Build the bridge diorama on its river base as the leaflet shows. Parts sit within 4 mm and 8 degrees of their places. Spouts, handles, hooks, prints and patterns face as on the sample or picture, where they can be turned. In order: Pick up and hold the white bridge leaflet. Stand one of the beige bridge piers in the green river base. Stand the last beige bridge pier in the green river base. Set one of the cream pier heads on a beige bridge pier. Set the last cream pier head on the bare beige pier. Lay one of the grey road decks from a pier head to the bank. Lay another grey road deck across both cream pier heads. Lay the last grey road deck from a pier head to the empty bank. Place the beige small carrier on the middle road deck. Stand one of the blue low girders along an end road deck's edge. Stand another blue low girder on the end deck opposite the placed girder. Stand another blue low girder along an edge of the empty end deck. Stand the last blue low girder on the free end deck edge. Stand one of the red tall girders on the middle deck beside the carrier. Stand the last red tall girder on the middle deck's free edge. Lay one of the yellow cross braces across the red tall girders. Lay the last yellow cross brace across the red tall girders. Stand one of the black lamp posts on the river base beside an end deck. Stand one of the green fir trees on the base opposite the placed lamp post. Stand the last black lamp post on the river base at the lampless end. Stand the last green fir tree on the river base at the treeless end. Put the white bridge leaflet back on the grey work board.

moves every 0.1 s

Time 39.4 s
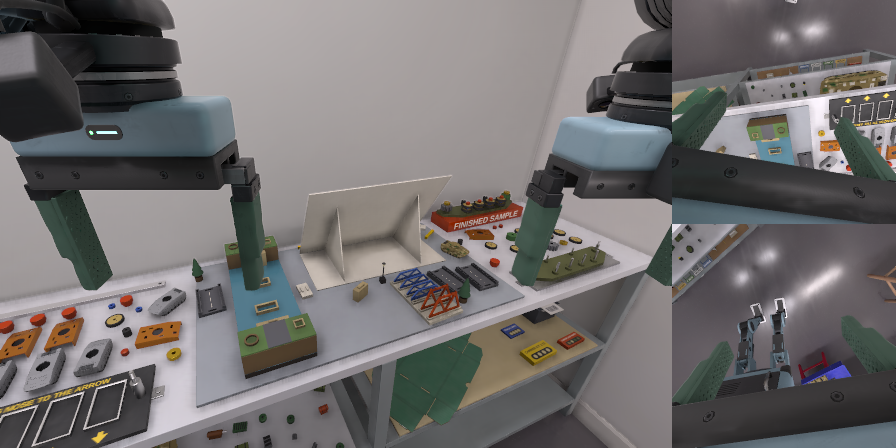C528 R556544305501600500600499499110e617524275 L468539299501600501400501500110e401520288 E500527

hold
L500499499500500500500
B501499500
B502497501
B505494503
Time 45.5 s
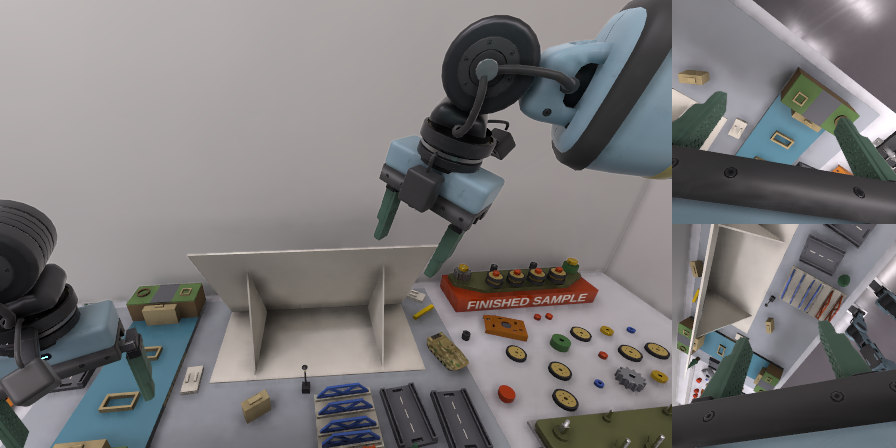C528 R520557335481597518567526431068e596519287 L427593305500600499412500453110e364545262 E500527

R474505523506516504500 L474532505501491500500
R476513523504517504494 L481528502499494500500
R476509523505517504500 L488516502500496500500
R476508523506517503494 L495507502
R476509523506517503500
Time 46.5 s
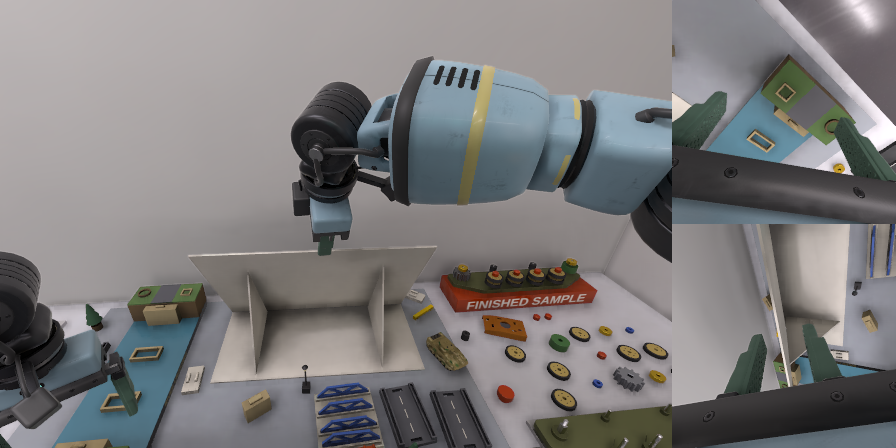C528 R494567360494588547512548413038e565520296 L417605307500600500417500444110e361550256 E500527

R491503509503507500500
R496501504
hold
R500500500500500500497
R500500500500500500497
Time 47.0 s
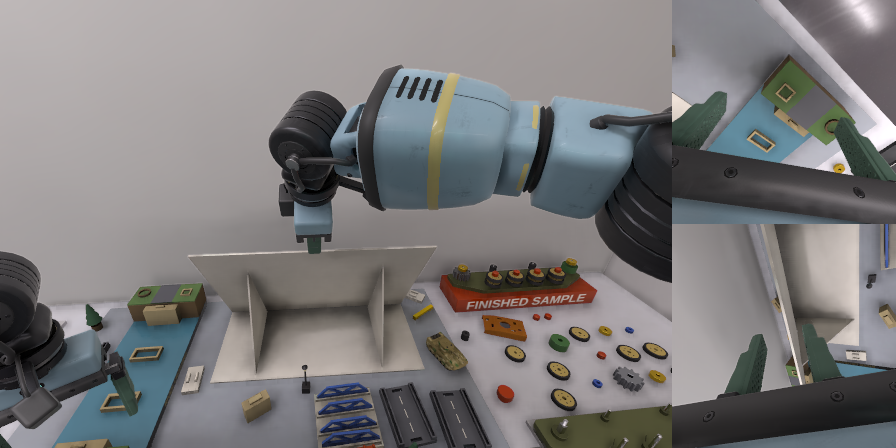C528 R491568363497587550506550414035e560520296 L417605307500600500417500444110e360550256 E500527

hold
hold
R501505502
R500511506
R500519511
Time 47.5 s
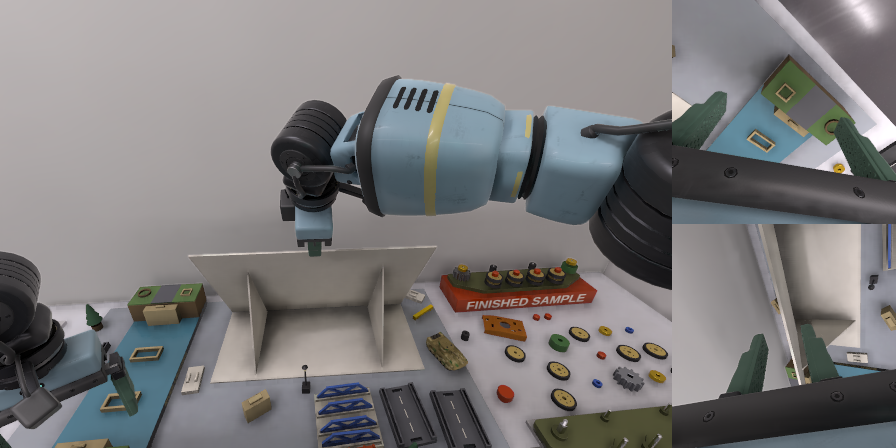C528 R491571365497587550506550414035e559522297 L417605307500600500417500444110e360550256 E500527

R499525515500500501500
R499528517
R499526515
R499519511
R499511507
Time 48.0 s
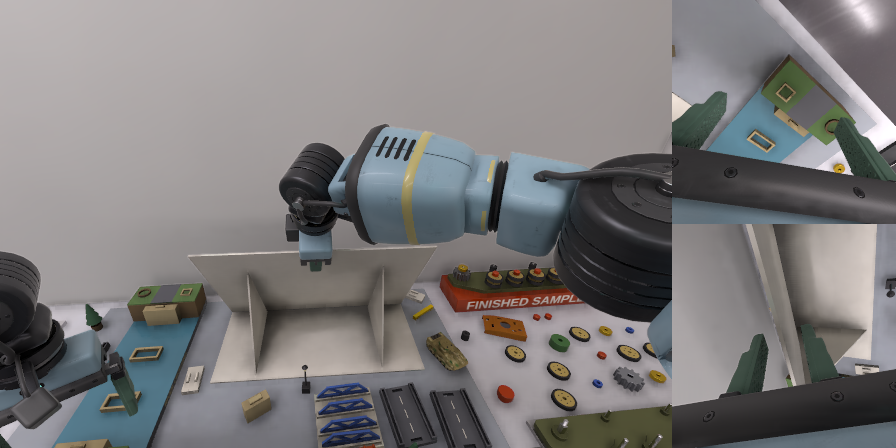C528 R491584372496587550506550414035e556530300 L417605307500600500417500444110e361550256 E500527

R500505503
hold
hold
R500500500500500500494
hold
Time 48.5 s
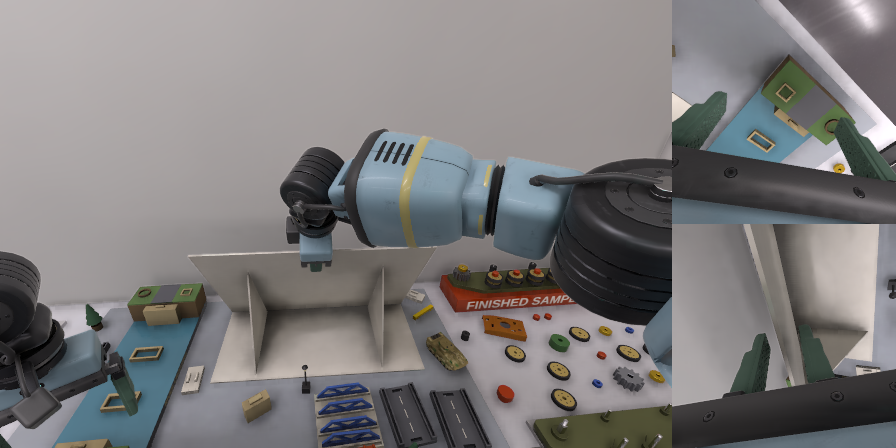C528 R491585372496587550506550414029e556531300 L417605307500600500417500444110e360550256 E500527

R499500500500500500494
hold
R500500500500500500494
hold
R500500500500500500494
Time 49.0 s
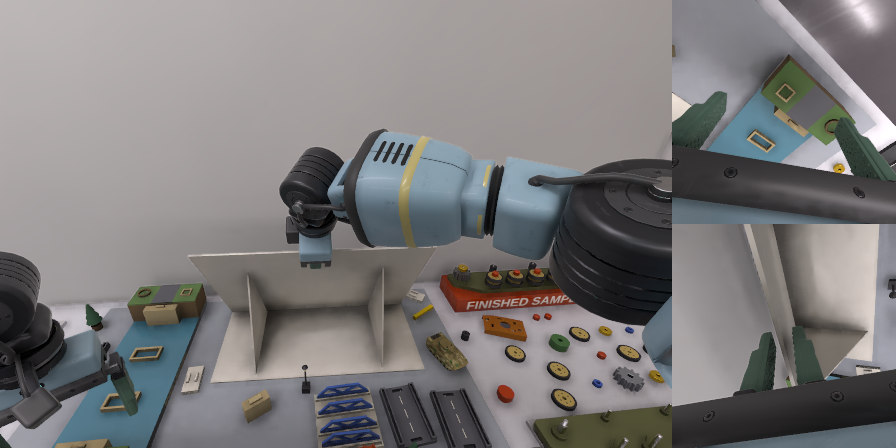C528 R491585372496587550506550414013e556532300 L417605307500600500417500444110e360550256 E500527

hold
R500499500500500500496
hold
R500500500500500500497
hold
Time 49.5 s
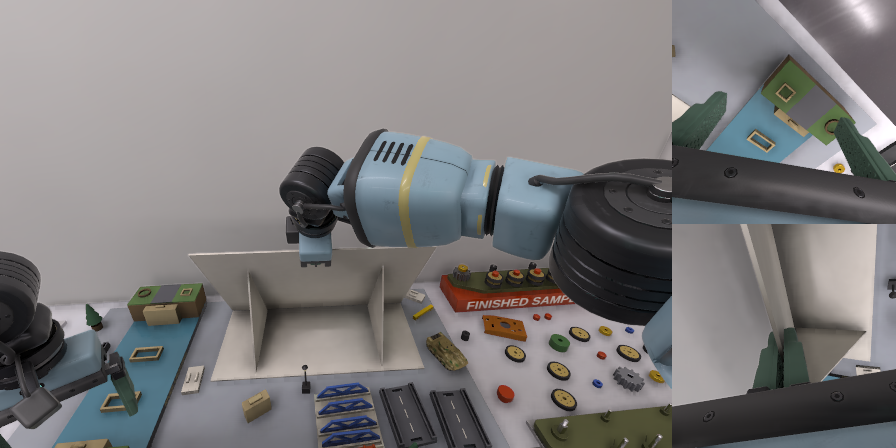C528 R491585372496587550506550414003e556532300 L417605307500600500417500444110e360550256 E500527

hold
hold
R500495498500500500497
R500490496
R501483496
R501477496501500500504
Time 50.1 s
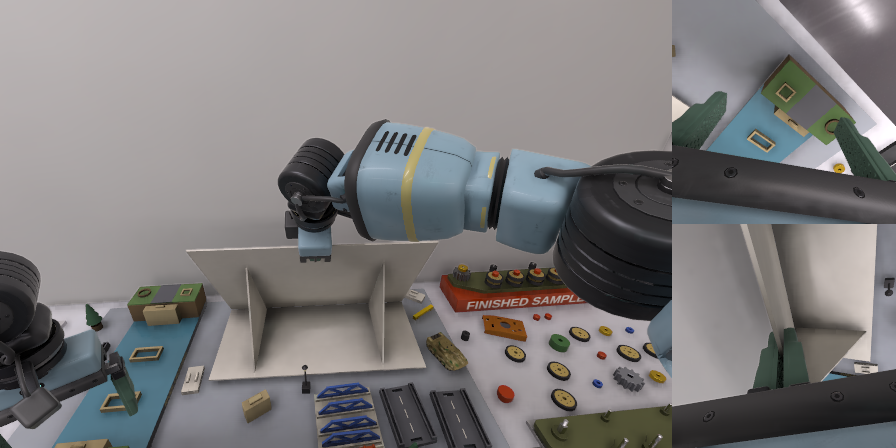C528 R491581371496587549506549413003e556529300 L417605307500600500417500444110e360550256 E500527

R501467497501499500500
R502461498
R508464497501497500500
R515471494501494500500
R525479491501490500500
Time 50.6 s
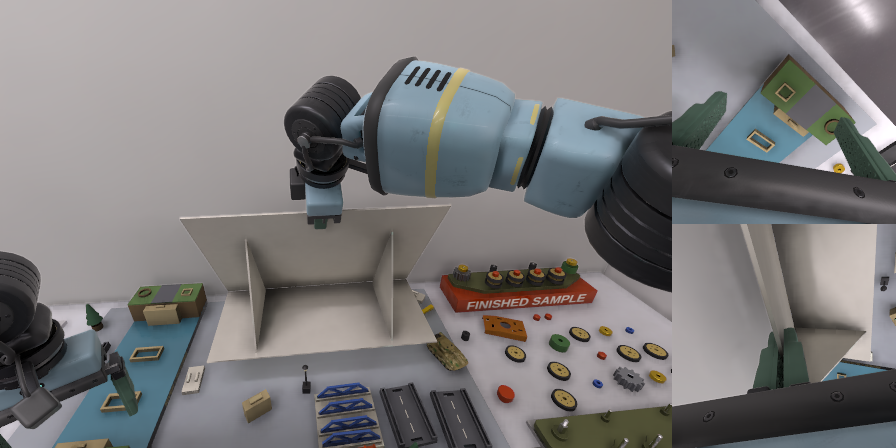C528 R495563369494587549511550414003e561521297 L417605307500600500417500444110e361550256 E500527

R532487489500487500500
R537492487500485500500
R538495485500484500500
R539495485500484500500e550502487
R539495485500485500500
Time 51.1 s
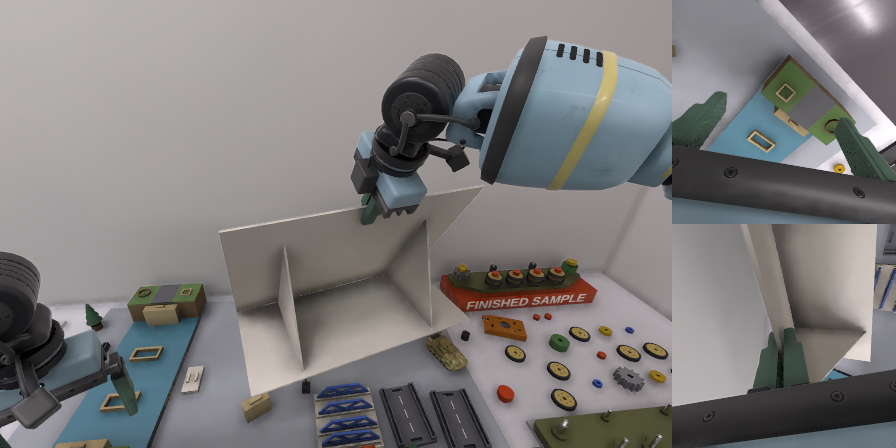C528 R514559362479587545535550421003e588521292 L417605307500600500417500444110e360550256 E500527

R539495485501485500500
R539496485501484500500
R539495485500484500500
R540495485500485500500
R540495485500485500500
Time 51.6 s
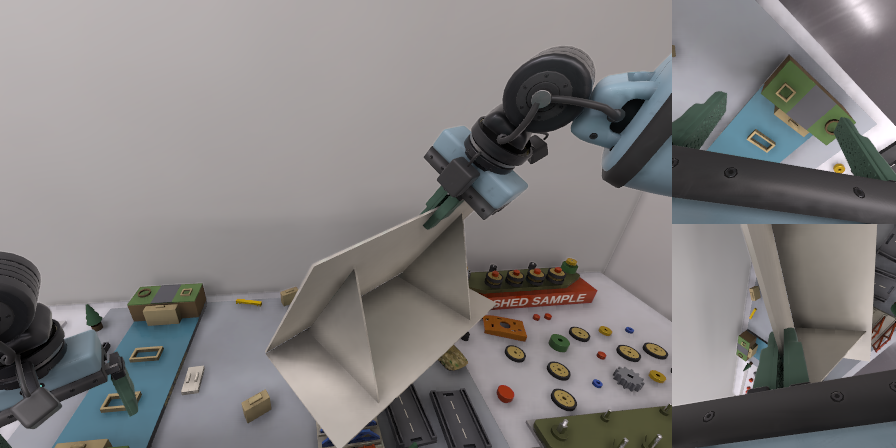C528 R536556353467587537557550435003e610527283 L417605307500600500417500444110e360550256 E500527

R539495485501484500500
R539495485501484500500e526508479
R540495485501484500500
R540495485501484500500
R540496485500484500500
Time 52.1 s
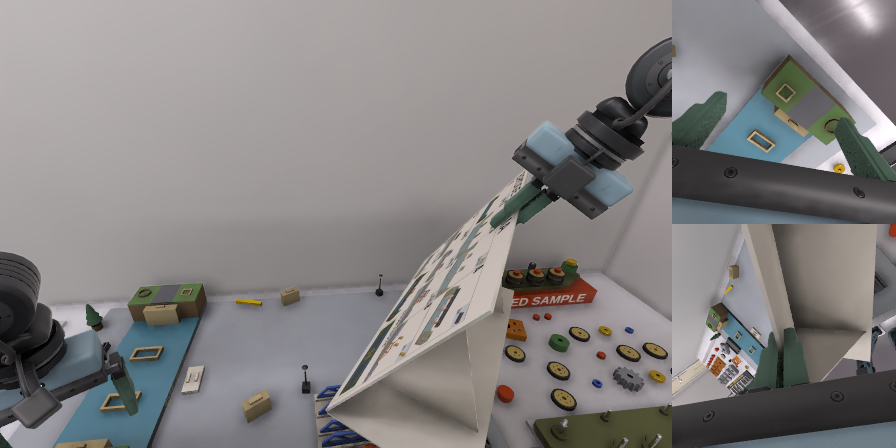C528 R559554344457586525575550456003e624533272 L417605307500600500417500444110e360550256 E500527

R540495485500485500500
R540495485501485500500
R539495484501484500500
R538495484501485500500e509502488
R534496487501487500500e507499489
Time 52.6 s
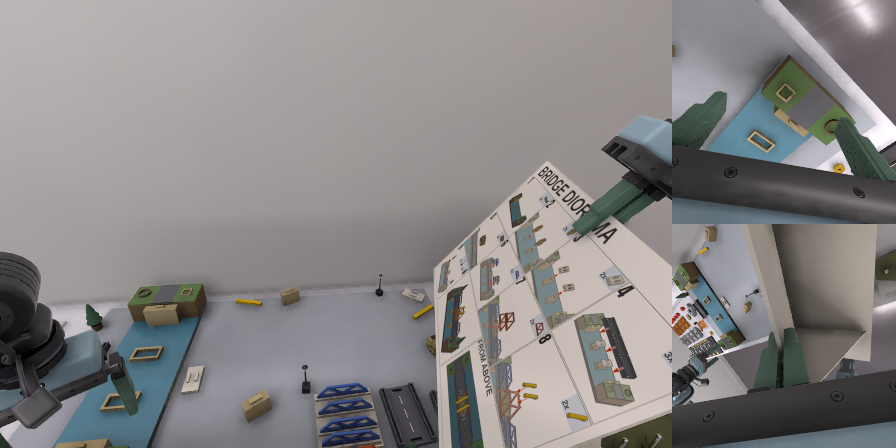C528 R581551335451587511584550481003e631537264 L417606307500600500417500444110e360550256 E500527

R528497490501489500500
R519498493500493500500
R511498496500496500500
R505499498
hold
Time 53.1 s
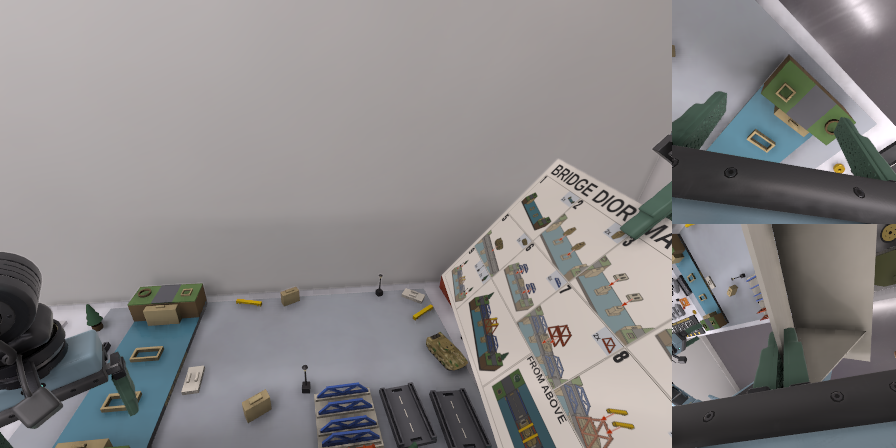C528 R590550332450587504586550492003e632537262 L417606307500600500417500444110e361550256 E500527

hold
hold
E491505
E468520
R500499500 E439538
E418551
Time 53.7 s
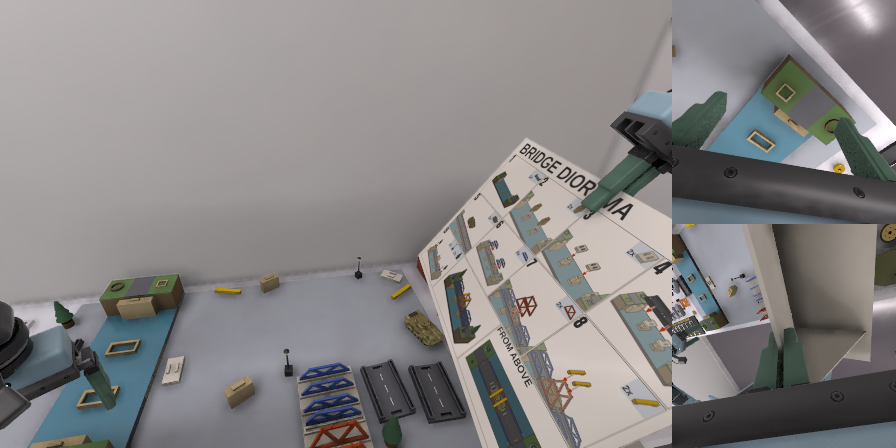C532 R578549342450587499587550501003e628535277 L409604298500600500424500435110e358548240 E494531

E418550
E440537
hold
hold
hold
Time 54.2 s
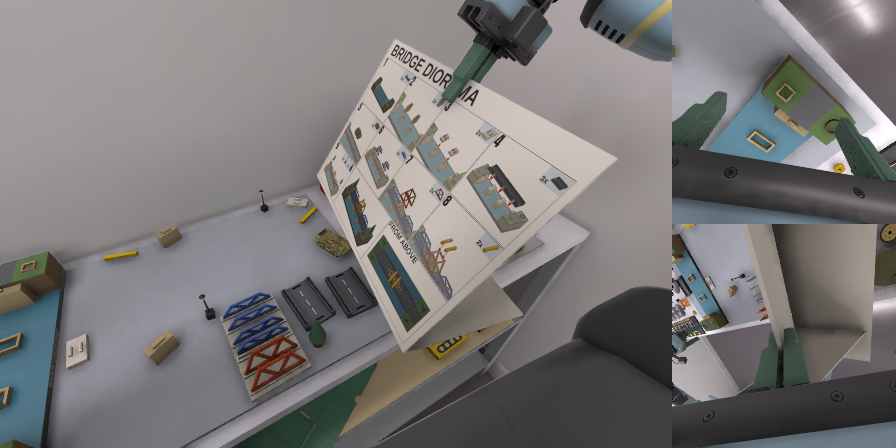C542 R540545361453587484582550527003e607531314 L392600269500600500447500415110e361544199 E476542

hold
hold
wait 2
E512501
E538504
E572507
